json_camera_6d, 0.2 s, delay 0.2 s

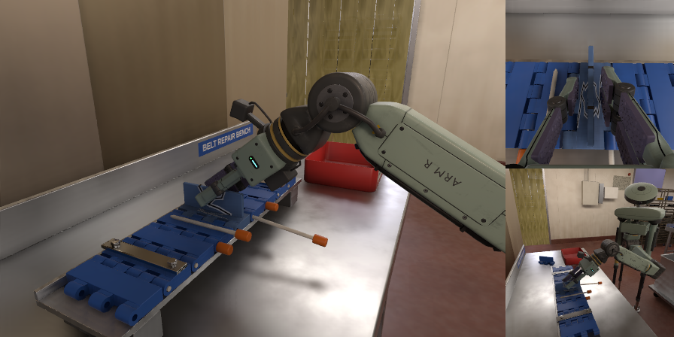R -62 37 542, -69 48 55, 46 -29 84, 26. Base. Camera 302, -1 -95 -32
{"arm": {"position": [-0.062, 0.037, 0.542], "rotation": [-0.555, -0.831, 0.022, 0.464, -0.288, 0.838], "gripper": 0.026}, "base": [0.000, 0.000, 0.000]}

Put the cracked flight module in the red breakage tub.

{"arm": {"position": [-0.062, 0.037, 0.541], "rotation": [-0.553, -0.833, 0.020, 0.464, -0.287, 0.838], "gripper": 0.000}, "base": [0.000, 0.000, 0.000]}
